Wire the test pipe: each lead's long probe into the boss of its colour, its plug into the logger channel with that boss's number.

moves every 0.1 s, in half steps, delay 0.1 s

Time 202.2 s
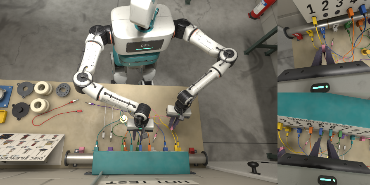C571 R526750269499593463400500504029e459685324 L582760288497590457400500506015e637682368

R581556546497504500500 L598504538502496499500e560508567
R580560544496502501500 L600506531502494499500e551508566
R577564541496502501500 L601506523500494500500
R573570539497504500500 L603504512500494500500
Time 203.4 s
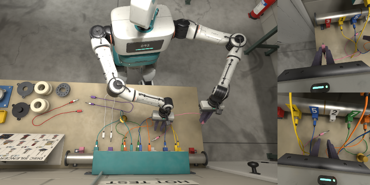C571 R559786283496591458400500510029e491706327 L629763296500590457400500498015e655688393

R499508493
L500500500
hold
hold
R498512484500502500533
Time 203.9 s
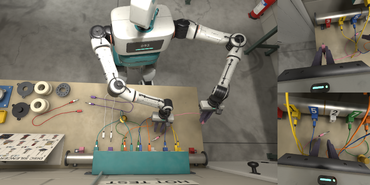C571 R559788282496591458400500510029e492707328 L629763296501590457400500498015e655688393

R497524467500504500500e516512508
R497534457499506498500
R496540452499506498500
R495546458
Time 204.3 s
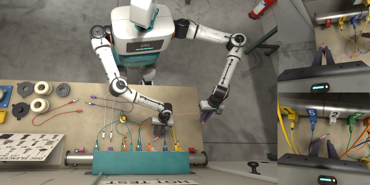C571 R558792276495591458401500513030e495710329 L629763296501590457400500498015e655688393

R497544470499502498500
R499538483
R501528492
R500514497
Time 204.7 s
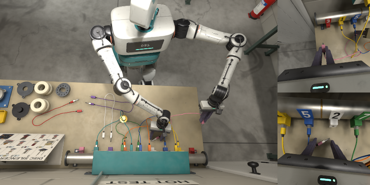C571 R557802269494591458401501515062e500717333 L629763296501590457400500498015e655688393

hold
R500500500
R500500500500500500460
R500500500500500500460
R500500500500500500460
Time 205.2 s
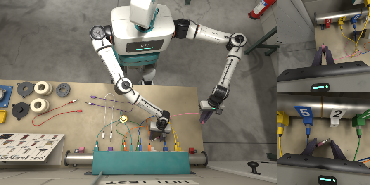C571 R557804269494591458401501515062e500718334 L629763296501590457400500498015e655688393

hold
R500500500500500500466
hold
R500500500500500500495
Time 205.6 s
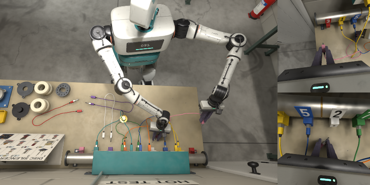C571 R557804269494591458401501515022e500718334 L629763296501590457400500498015e655688393

hold
hold
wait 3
R506500508500500500508
R509502515
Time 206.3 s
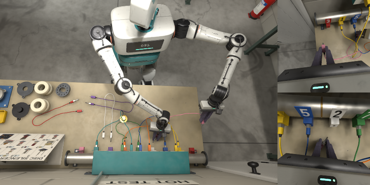C571 R557804269494591458401501515019e500718334 L629763296501590457400500498015e655688393

R512502519
R509502515
R506502511
hold
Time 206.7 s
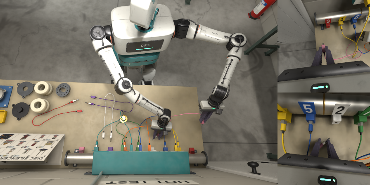C571 R559804272494590458401501515027e501718334 L629763296501590457400500498015e655688393

R500500500
R500500500501500502473
hold
hold
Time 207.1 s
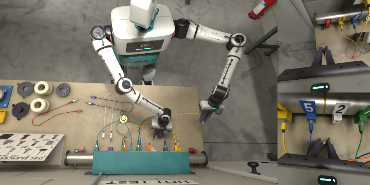C571 R560804272494591458401500515027e501718334 L629763296501590457400500498015e655688393

hold
hold
hold
hold
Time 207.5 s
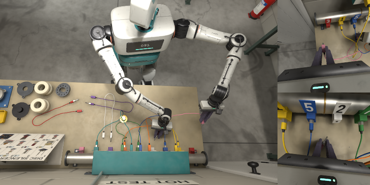C571 R560804272494591458401500515017e501718334 L629763296501590457400500498015e655688393

hold
R499500498500486500500
R497500500500470500500
R496500501499464498500e450484471
R496500501500466500500
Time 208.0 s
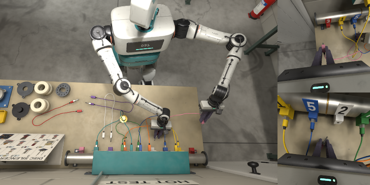C571 R559804272498591458400500504017e497718332 L629763296501590457400500498015e655688393

R498500501501478502500
R500500500500492500516
hold
hold
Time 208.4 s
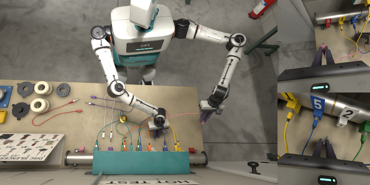C571 R559804273506590458401500487017e491716329 L629763296501590457400500498015e655688393

hold
hold
hold
hold
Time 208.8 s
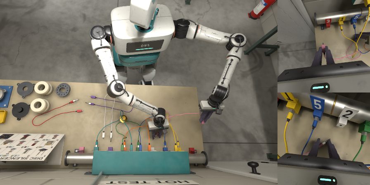C571 R559804272506590458401500487033e491716329 L629763296501590457400500498015e655688393

hold
R500500500500500500513
hold
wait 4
R501500502500504500500
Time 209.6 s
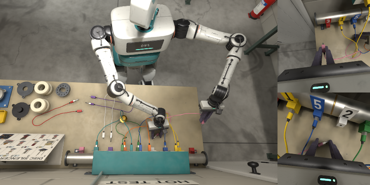C571 R559804272506590458401500487046e491716329 L629763296501590457400500498015e655688393

R501500504500512500500
R503500508500518500500
R503500510500524500500
R504500512502530499500
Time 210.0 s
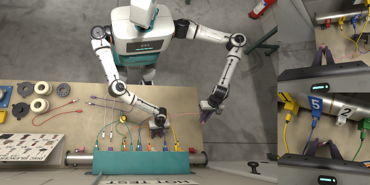C571 R559804274502590457400500497046e495717331 L629763296501590457400500498015e655688393

R505500514502530499500
R504500512500528500500
R503502510500524500500
R502502506500518500500
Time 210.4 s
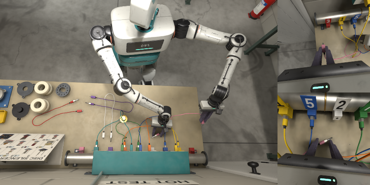C571 R560804276493591458401501517046e500718334 L629763296501590457400500498015e655688393

R502500503500510500500
hold
hold
hold
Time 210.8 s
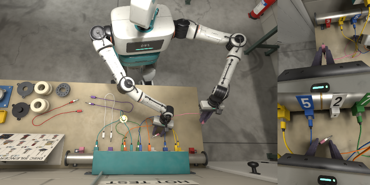C571 R561804277490591459403501525046e504719336 L629763296501590457400500498015e655688393

R500500500500500500460
R500500500500500500460
R500500500500500500460
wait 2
R498500501500500500469
hold
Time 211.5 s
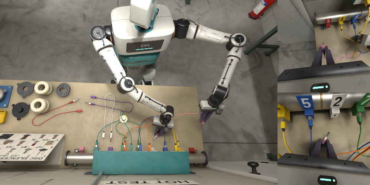C571 R561804277490591459403501526013e504719336 L629763296501590457400500498015e655688393

hold
hold
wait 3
R500476500500500500505 L493488501500498500505
R498448501e484462482 L487474503499496498500
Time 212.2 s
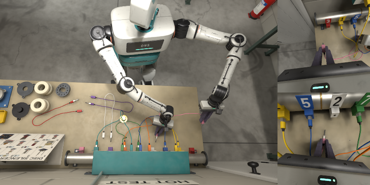C571 R561804277490591459403501526013e503719335 L629763296501590457400500498015e655688393

R494422502e479446476 L478460504499494498500
R490406503e476442476 L472452506497494500500
R492398503e480440480 L466446506497492500500
R494396505 L465440507498490501500
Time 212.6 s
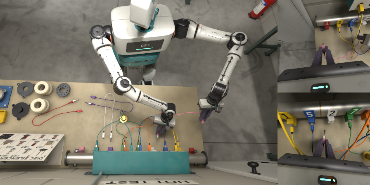C571 R560788277490590459403501525013e498708331 L624755297503590456400500494015e654685394

R489398506500498503500 L463436508498490501500
R483398508500496503500 L463438508497490500500
R474402515498490501500e452440487 L463438508497490500500
R465406520497484500500e438438485 L462438507497490500500
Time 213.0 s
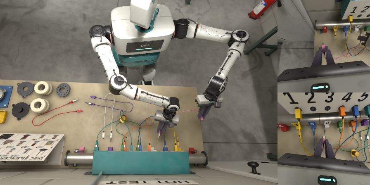C571 R557765279490590458403500524013e493696328 L617741298506589455401500486015e653680392

R459410522496480501500e433444489 L463438508497490500500
R456412524497480502500e431446496 L463438508499490498500
R457412526497480502500 L463438508499490498500
R456410524497478502500 L464436505497490500500e476460488
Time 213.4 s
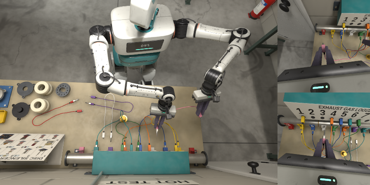C571 R549745284496589454400501510013e478683326 L609728300511588454402500478015e649673390

R456412524498478501500 L465436507497490500500e474458490
R454412526497478500500 L463438508497490500500e473462488
R457412526496478501500 L463440508497490500500e471464489
R456412524496480501500 L465442507497492500500e469464489
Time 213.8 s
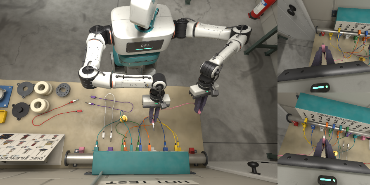C571 R538722290505587452400501491013e459671329 L599712302515587452405500470015e641662386

R457414523498480501500 L469446506499492498500
R460418523498480501500 L472450506497492500500
R465430520497484500500 L475460504497494500500
R472442516497488500500 L481466502499496498500
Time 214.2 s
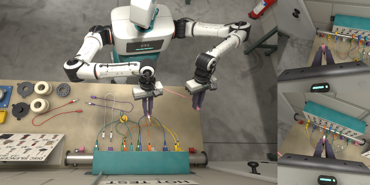C571 R530706295512586451403500477013e450666332 L593701304518586452407500464015e637657385

R480458510498490501500 L487476503500496500500
R486472505498492501500 L491484502
R492486503 L496492501500498500500
hold
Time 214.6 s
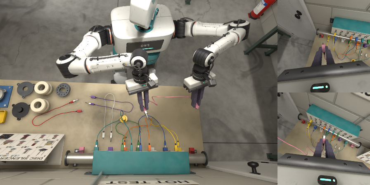C571 R525696298516585451405500469013e444664335 L590696304520586452408500462015e633654384

L500500500
hold
hold
hold
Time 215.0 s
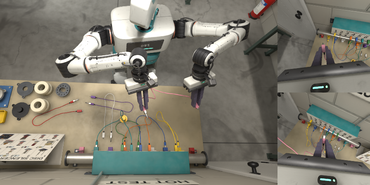C571 R525695298516585451405500468013e444664335 L590695304520586452408500461015e633653384

hold
hold
B500500495
B500500483
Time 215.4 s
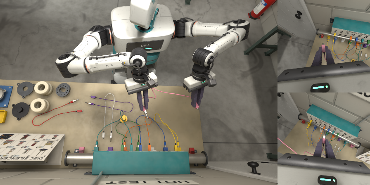C571 R525695298516585450405500469013e444664335 L590695304520586452408500461015e632653383

B500500469
L496500498 B500500455
R497500500 B500500444
L497500500 B500500436
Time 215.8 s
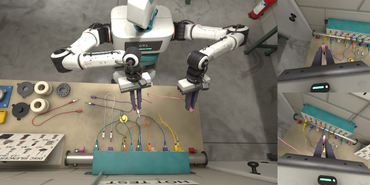C571 R511695298511585449402500479013e433664346 L576695297515586451404500472015e626653369

B500500431
R498500501 L498498501 B499500429
B499500431
B500500436
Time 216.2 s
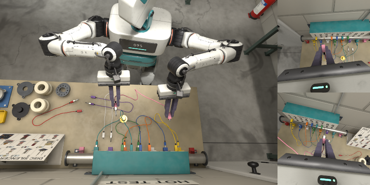C571 R488695303501585448400500498013e421664362 L552695290506586449401500490015e616653353

L500500500498502501500 B501500445
R502500499 B500500456
L504500499 B500500469
R503498500 B500500483
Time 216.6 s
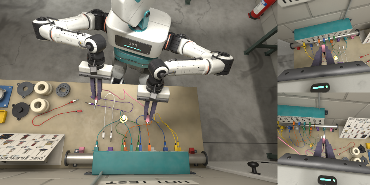C571 R466695311492585449401500516013e411664382 L527695286495585448400500509015e601653336

R504500499 L504500499500498500500
R503500498
hold
hold
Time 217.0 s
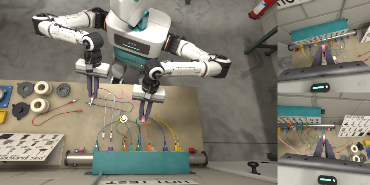C571 R465695312491585449402500518013e411664383 L525695286495585448400500510015e600653336

hold
hold
hold
R499504498500500500507 L499502498500500500507
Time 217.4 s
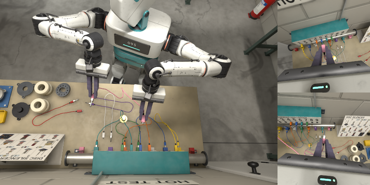C571 R465695312491585449402500518013e411664383 L525695286495585448400500510015e600653336

R494524492 L492514496
R486548485500498500500 L483530491502498499500
R479572476502496499500 L471546485503498500500
R475588471502494499500 L462558481503498500500
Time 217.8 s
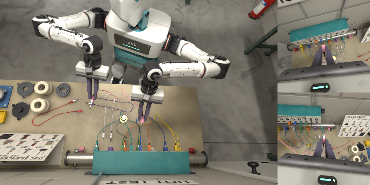C571 R463700310491585449402500517013e410667382 L523698285496586449400500509015e598654334

R473596468503494500500 L460564481503496500500
R473596468503494500500e478548502 L458566479503496500500e457516477
R473598468502494499500e480546503 L458568479503498500500e456516479
R474598470500494500500 L458568479503498500500
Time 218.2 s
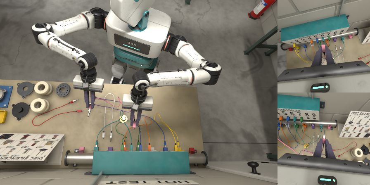C571 R457721303493587450401500513013e404678382 L514712281497587451400500507015e590658329

R474598470500494500500 L458568479503496500500
R473596468502494499500 L458566479504496502500
R473596468502494499500 L458566479504498502500
R473598468e496546498 L458568479503498500500
